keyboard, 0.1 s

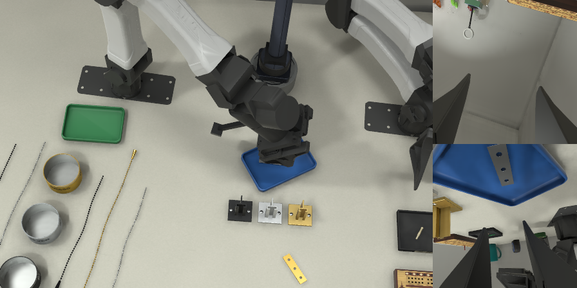R 165 1242 588, 68 73 -11, 15 1 99, 40. L 422 1183 491, -27 17 -95, 96 7 -26, 75. Camera 1310, 2 90 44, 100 -2 0

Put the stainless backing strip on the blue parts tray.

R> a12 r15 s10 e2 l1
